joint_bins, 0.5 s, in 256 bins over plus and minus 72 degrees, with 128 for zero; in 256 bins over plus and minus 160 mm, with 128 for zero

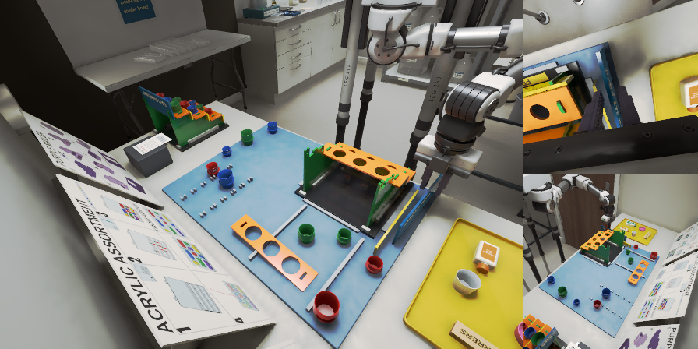R joints -101 96 93 124 -92 -84 -13, 554 255 77, 0 1 -100, 17 99 1, 24. Torso joints 672. Base. Camera 1145 234 554, -56 -51 -66, -61 79 -9

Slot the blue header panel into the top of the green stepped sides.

128 128 129 128 129 128 128 0 129 128 128 128
